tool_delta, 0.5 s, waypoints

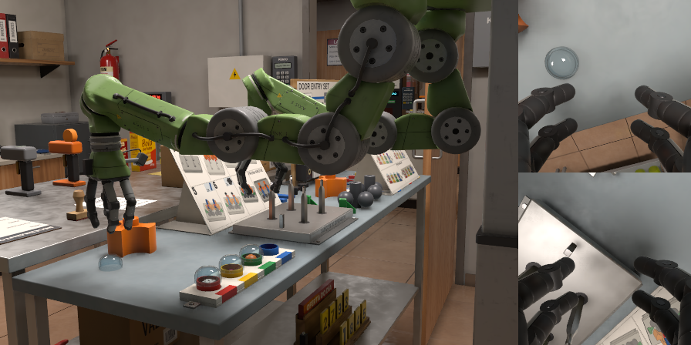R 1 245 1353, 0 100 0, -98 0 -20, 53, tips 19 -34 147, 18 35 147, -18 35 147, -18 -35 147. L -306 263 1079, 1 100 -1, 66 -1 -75, 54, tips 19 35 146, 18 -35 147, -18 -34 146, -18 34 146. Base. Camera 1241, 0 15 99, 100 2 0

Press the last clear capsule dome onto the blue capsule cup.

R500499500500500500499t500500500i500500500m500501500r500500500 L525434545501500500501t500500500i500500500m500500500r500500500 B500500500
